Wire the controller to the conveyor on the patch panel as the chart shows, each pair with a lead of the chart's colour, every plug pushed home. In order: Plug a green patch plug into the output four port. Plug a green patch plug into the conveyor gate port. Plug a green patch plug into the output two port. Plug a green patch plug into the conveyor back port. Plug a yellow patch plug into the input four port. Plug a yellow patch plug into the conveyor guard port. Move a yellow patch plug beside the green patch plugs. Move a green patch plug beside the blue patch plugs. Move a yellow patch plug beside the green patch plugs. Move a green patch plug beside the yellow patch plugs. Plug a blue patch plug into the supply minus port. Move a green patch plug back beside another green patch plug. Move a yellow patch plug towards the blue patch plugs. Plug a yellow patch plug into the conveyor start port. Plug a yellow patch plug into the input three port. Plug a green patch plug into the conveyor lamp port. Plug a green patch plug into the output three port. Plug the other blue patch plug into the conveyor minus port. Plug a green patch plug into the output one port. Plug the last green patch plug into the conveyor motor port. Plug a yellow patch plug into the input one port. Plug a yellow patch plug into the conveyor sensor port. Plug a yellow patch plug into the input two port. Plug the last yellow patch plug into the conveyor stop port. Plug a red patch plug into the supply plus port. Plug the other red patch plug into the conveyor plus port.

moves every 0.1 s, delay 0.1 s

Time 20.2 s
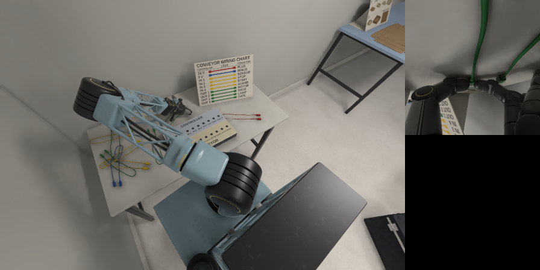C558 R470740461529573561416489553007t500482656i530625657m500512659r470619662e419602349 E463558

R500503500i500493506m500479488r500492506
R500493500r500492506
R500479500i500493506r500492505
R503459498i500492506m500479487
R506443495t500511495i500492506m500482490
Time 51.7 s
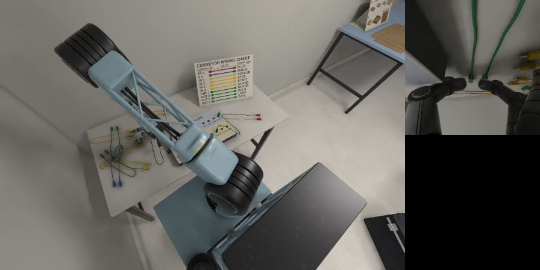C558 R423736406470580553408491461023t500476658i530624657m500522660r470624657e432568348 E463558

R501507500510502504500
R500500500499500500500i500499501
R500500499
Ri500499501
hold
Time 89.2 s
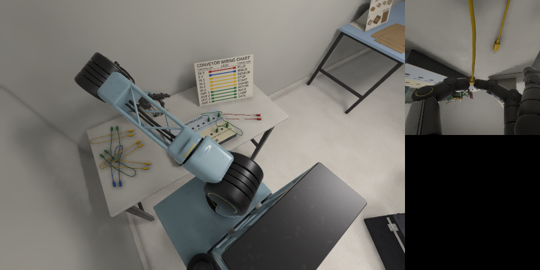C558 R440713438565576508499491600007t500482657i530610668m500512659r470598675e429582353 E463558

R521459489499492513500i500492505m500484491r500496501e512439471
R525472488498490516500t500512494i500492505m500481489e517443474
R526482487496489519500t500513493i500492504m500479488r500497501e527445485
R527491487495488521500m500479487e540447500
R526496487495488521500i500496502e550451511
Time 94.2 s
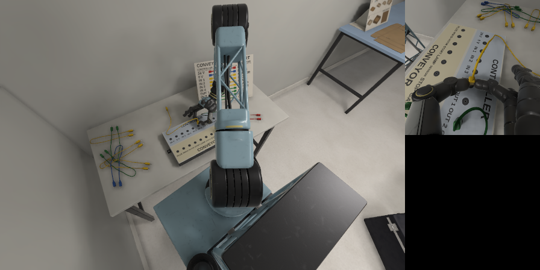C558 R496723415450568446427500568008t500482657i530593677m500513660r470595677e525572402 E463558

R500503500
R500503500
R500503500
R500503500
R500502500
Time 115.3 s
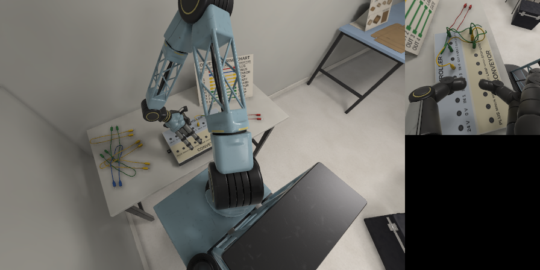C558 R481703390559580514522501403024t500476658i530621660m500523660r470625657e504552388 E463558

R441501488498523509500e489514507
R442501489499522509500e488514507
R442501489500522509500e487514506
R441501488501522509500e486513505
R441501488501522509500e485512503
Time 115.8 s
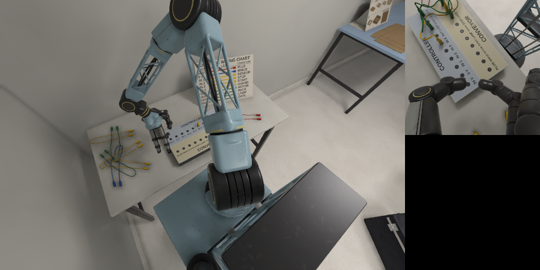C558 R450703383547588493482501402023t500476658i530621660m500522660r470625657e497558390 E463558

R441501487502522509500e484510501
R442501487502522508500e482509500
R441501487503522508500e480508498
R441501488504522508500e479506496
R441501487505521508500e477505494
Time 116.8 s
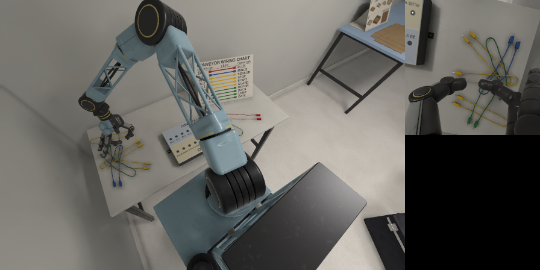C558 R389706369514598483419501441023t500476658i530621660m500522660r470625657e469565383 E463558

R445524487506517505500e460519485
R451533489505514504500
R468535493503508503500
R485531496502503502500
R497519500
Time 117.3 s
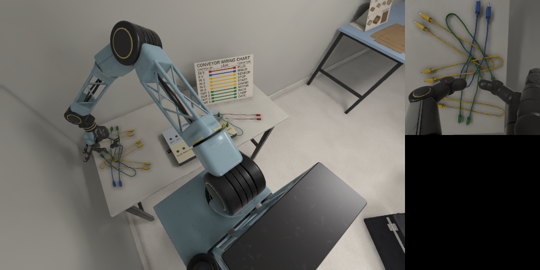C558 R369721364507599487409501459023t500476658i530621660m500522660r470625657e453577377 E463558

R500508501
hold
hold
hold
R506500504500505500500
R512500508501511500500
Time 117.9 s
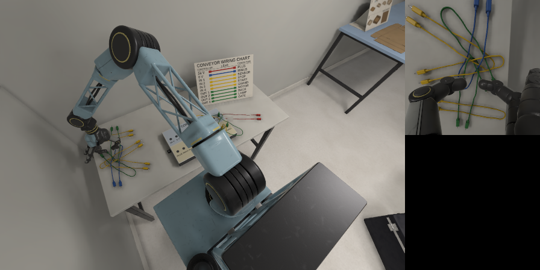C558 R369723364506599488409500459023t500476658i530621660m500522660r470625657e452577377 E463558

R517500511501518500500
R518499512502523501500
R518500512502526500500
R516499511502526500500e508485497
R515500511502526500500
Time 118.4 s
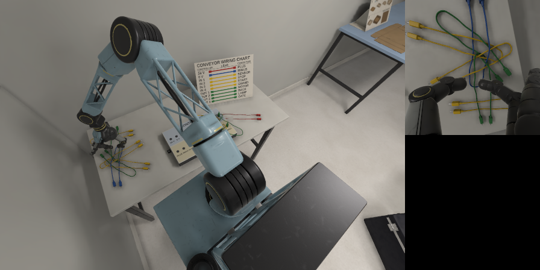C558 R377723370501599489400501496023t500476658i530621660m500522660r470625657e456569376 E463558

R516500512502526500500
R516499511502526499500
R516500510501526499500
R516500510501526499500
R517500511502526499500
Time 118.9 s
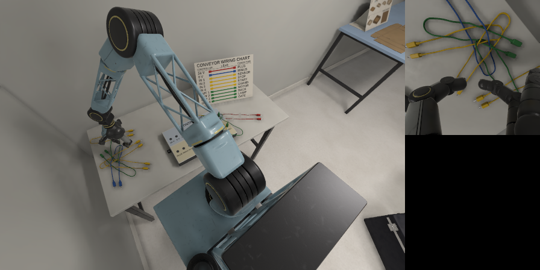C558 R386723376498600493410501543023t500476658i530621660m500522660r470625657e458562372 E463558

R516499511502526498500
R516500511501526498500
R516500512501526498500
R517500511501525498500
R516501510501525498500
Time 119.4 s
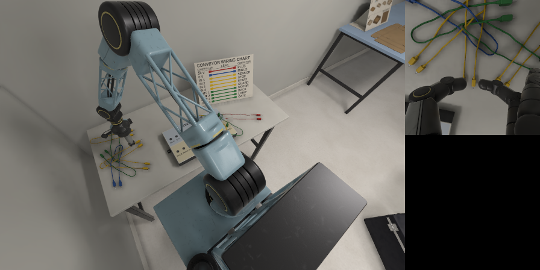C558 R394723382498600496440502580023t500476658i530621660m500522660r470625657e456556366 E463558

R516503511501526498500
R517507511501526498500e495499495
R517511510501524498500e495503498
R514518509501517498500
R509522506500510499500
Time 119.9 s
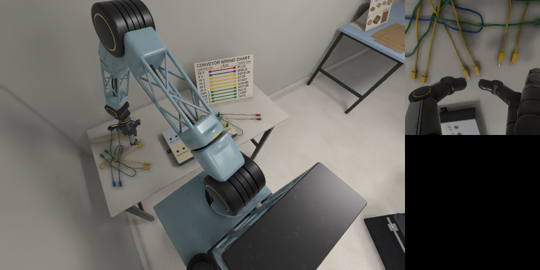C558 R402726388500600498481502598023t500476658i530621660m500522660r470625657e454557365 E463558

R504516502
hold
R500499500501500500500
hold
hold
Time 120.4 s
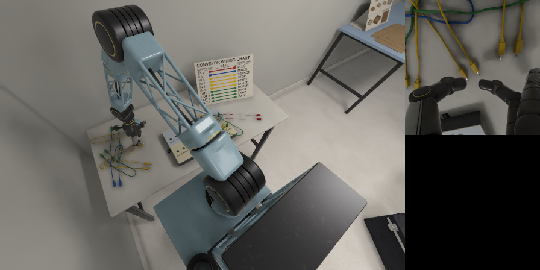C558 R404731389500600498486502599023t500476658i530621660m500522660r470625657e452560366 E463558

hold
R500500500
R498502500
R496503500
R496504499
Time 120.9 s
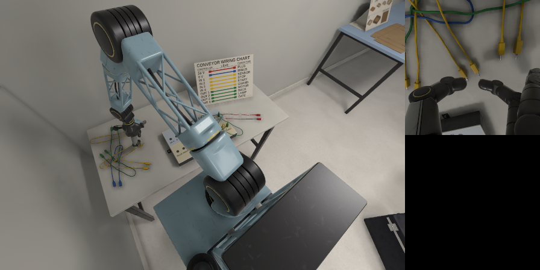C558 R403732389500600498486502599023t500476658i530621660m500522660r470625657e451561365 E463558

R496504499
R496504500
R496504500
R496504500
R496504500
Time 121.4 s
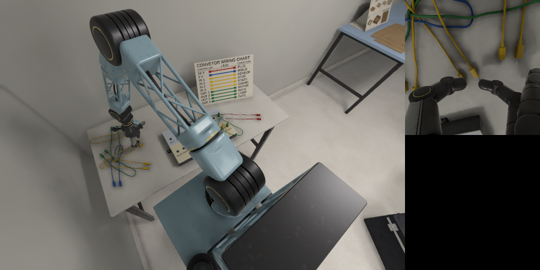C558 R401734388500600498486502599023t500476658i530621660m500522660r470625657e450563365 E463558

R496504500
R496504499
R495504499500501500500
R495504500
R496504500
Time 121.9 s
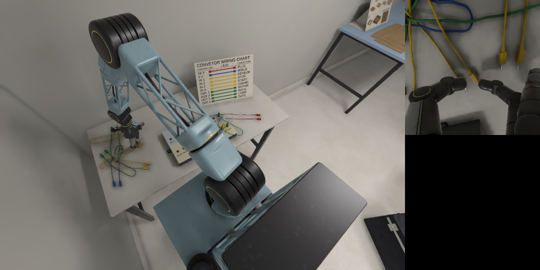C558 R399736388500600498487502599023t500476658i530621660m500522660r470625657e448565365 E463558

R497504500
R499505500
R500506500
R500506500
R500505500
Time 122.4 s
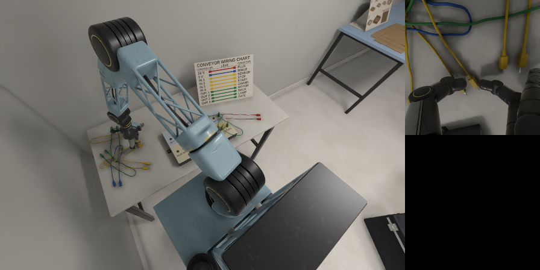C558 R398739388500600498487502599023t500476658i530621660m500522660r470625657e446568366 E463558

R500504500
R501504500t500499500
R501504500
R501504501
R500503501i500503498
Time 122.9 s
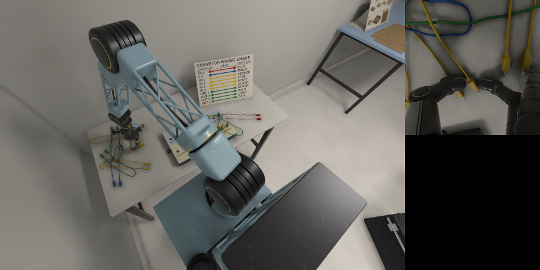C558 R398741388500600498487502599023t500476658i530622660m500522660r470625657e445569366 E463558

R500503500i500503497
Ri500503497
Ri500503497
R500500500500500500500i500501499m500501501
hold
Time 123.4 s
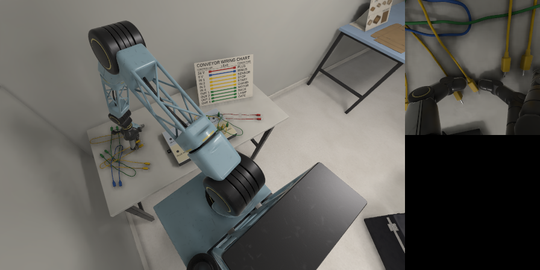C558 R398741388500600498487502599023t500476658i530625656m500521659r470625657e445569366 E463558

Ri500499501
hold
Rm500501501
hold
R500501501t500503500m500498501
R500501503500500501500t500505500m500495500
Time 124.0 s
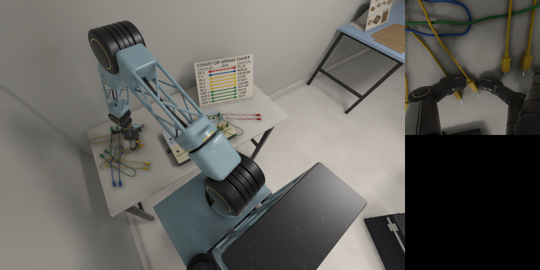C558 R398741388500600499487501599023t500476658i530625657m500522660r470625657e445569366 E463558

R500501504
R500502503t500504500m500495500
Rt500504500m500496501
Rt500500499m500498499
Rt500506496i500495505m500489494r500497503
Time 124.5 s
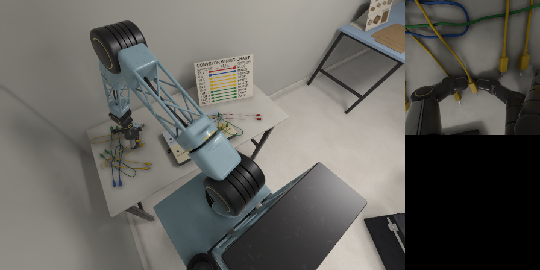C558 R398741390499600499487501599013t500480658i530625657m500516660r470625657e446570367 E463558

Rt500512493i500493506m500481489r500493506
Rt500514493i500493506m500479488r500491508
Ri500493506
Rt500513494i500492506m500480489r500492506
Ri500492506r500491507
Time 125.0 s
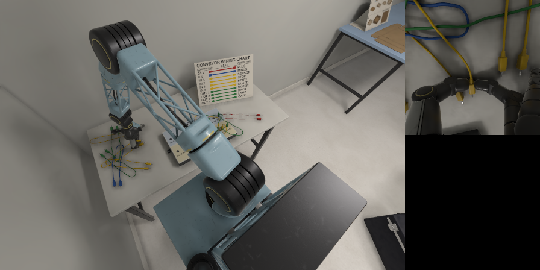C558 R398741390499600500487500599007t500483656i530621660m500513658r470621660e445569366 E463558

Rt500513493i500492506m500479488
Rt500514493i500492506r500492506
hold
R500498498
R499486497i500492506m500478487r500492506
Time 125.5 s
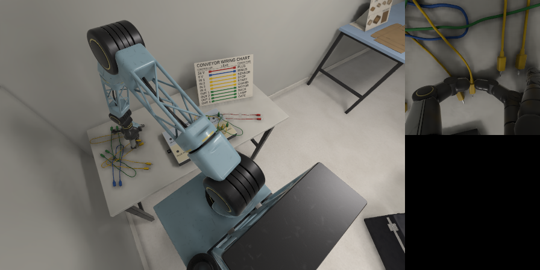C558 R397741390499600501487499599007t500483657i530617663m500513659r470618663e445568365 E463558

R495474498497496499500i500492505r500492506
R486467503498486500500i500492505r500492505
R479470508499478500500i500492505r500493504
R476480510499473500500i500492505r500495503
R476488509499472500500i500493504r500494503
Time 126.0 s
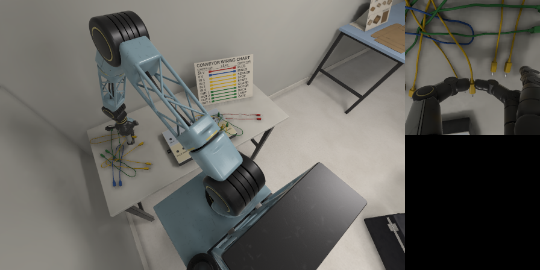C558 R391728391499600499466501594007t500483657i530605672m500513659r470605671e451563367 E463558

R477493509500472500500
R477495507500472500500
R477496506500472500500i500498501r500496502
R477497506500472500500r500496502e501516511
R476499505501472501500e499518511
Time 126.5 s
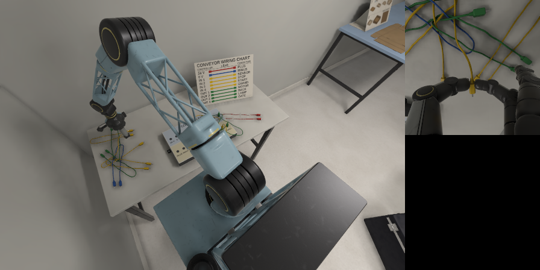C558 R379725395501600498424502565007t500483657i530599675m500513659r470599674e451570372 E463558

R475501504501472501500
R474501502500472501500i500499500r500498501
R474501501500472500500
R474502500500472500500
R475503497501472501500i500498501r500499500
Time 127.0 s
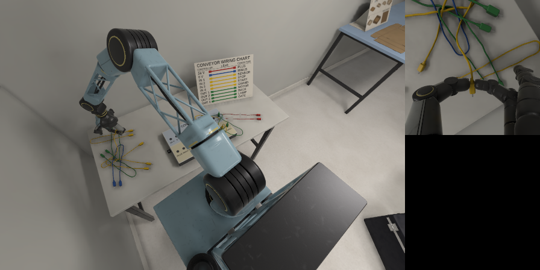C558 R366725397501600499402501518007t500483657i530597675m500513659r470596676e449581376 E463558

R475504496501472501500
R479508496500474501500
R487517501500478500500
R496526504501485500500
R500530505
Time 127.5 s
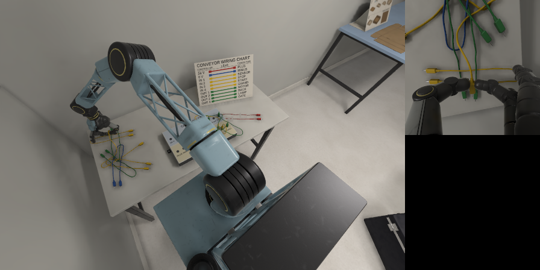C558 R356731396502600500404501473007t500483657i530595676m500513659r470595676e445592377 E463558

R501526505
R501515503500501501500
hold
R501506500
hold
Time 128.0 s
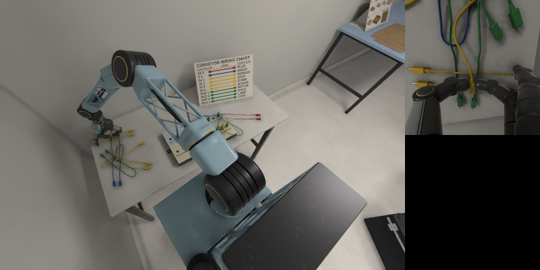C558 R356738398498600500405498470007t500483657i530595676m500513659r470597675e445595379 E463558

hold
hold
R500505500498501503500e508507510
R500506500495501509500e520504518
R502507501495501509500e521505518
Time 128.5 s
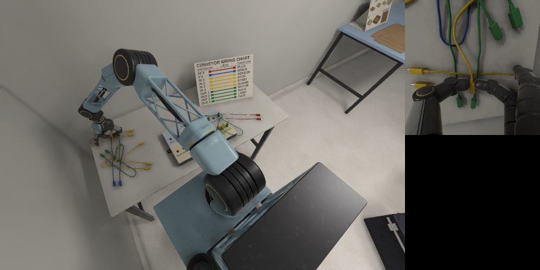C558 R356739398492600499405492470007t500483657i530595676m500513659r470597675e450596383 E463558

R501504500496501507500
hold
R500500500
hold
hold
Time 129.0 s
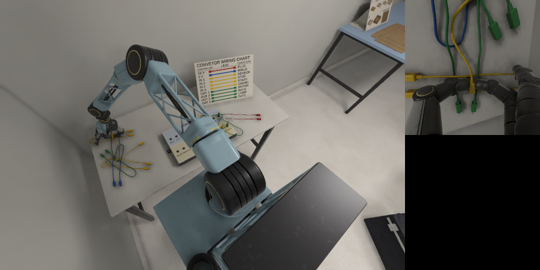C558 R356740397484599494406483472007t500483657i530595676m500513659r470596676e454597386 E463558

hold
hold
hold
Rt500509495i500507496m500485491r500507497
Rt500499499i500520488m500498497r500517491
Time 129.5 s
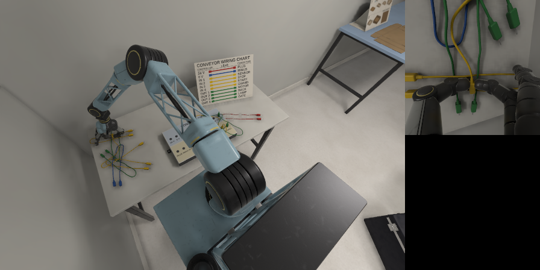C558 R356740397484599494406483472007t500483657i530595676m500513659r470596676e454597386 E463558

Rt500493501i500521487m500508501r500526483
Rt500492501i500519487m500509501r500521485
Rt500492502i500514489m500509502r500513489
Rt500494501m500504500r500507495
Rt500495501i500505496m500501500
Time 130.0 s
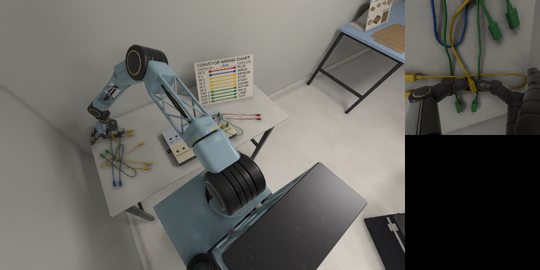C558 R356740397484599494406483472023t500476658i530622659m500522660r470622659e454597386 E463558

hold
hold
hold
hold
Rt500499501
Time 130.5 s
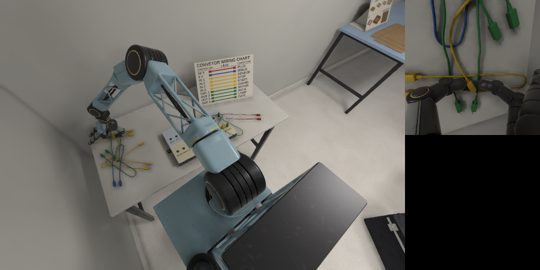C558 R356740397484599494406483472025t500474658i530625657m500522660r470625657e453597386 E463558

R501498500
R501494500499499501500t500500501
R500487500496499500500t500500501
R500481500492499498500t500502500
R499477501489498497500
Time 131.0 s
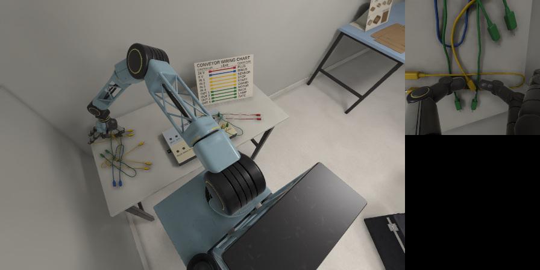C558 R356736397485598491406483471026t500474658i530625657m500522660r470625657e456597388 E463558

R500477501489498497500
R500482500491498498500
R500490499493499498500
R500497499
R500499500
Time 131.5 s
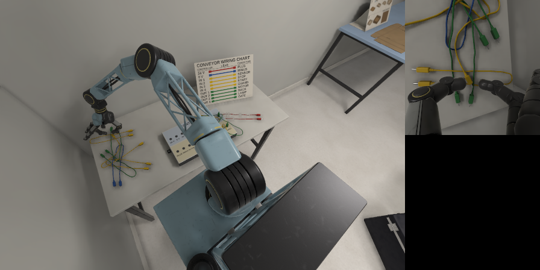C558 R356728397490596476406482471024t500475658i530625657m500522660r470625657e459601391 E463558

hold
hold
hold
R499500492502499499500
R497500482505497498500
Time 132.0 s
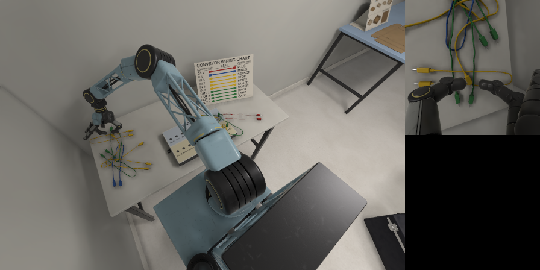C558 R356728397490596475406483472024t500475658i530625657m500522660r470625657e459600390 E463558

R495500471509495496500
R495500466512493495500
R495500463513492494500
R496501465513492495500
R496506473510494496500e476488473
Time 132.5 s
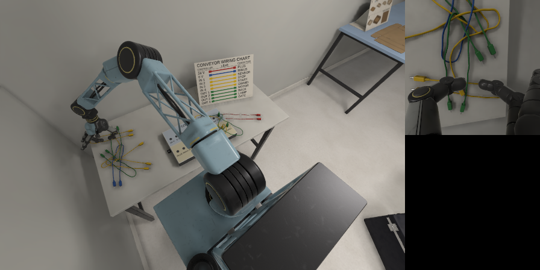C558 R354728381499600492409496460024t500475658i530625657m500522660r470625657e445588376 E463558

R498510482507496498500
R500509492
hold
hold
hold
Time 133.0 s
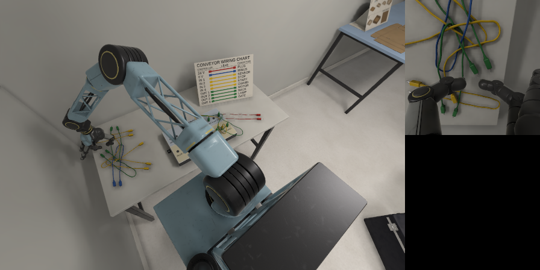C558 R353731375501600501411501455024t500475658i530625657m500522660r470625657e441587371 E463558

hold
R500501499
R501503498500498500500
R502505497
R502505497500497499500
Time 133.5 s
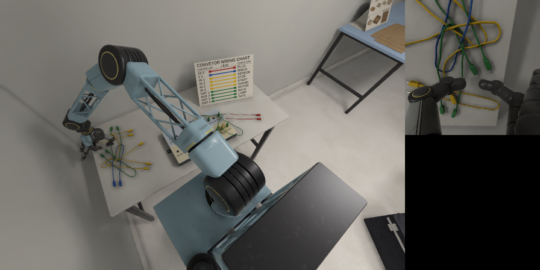C558 R354732374501600500412501453024t500475658i530625657m500522660r470625657e440588371 E463558

R502504497
R502504497500498500500
R502505496500497500500
R502505497500497500500
R502505497500498500500
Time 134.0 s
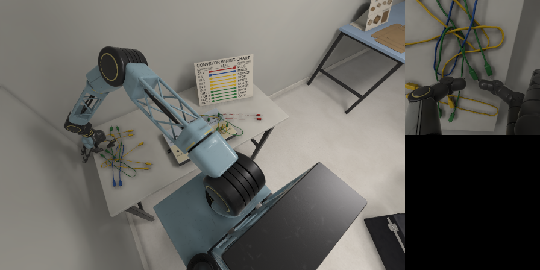C558 R354735373502600501414502449024t500475658i530625657m500522660r470625657e440589371 E463558

R502504497500498500500
R502504497500497500500
R502504496
R502504496500498500500
R502504497500498500500
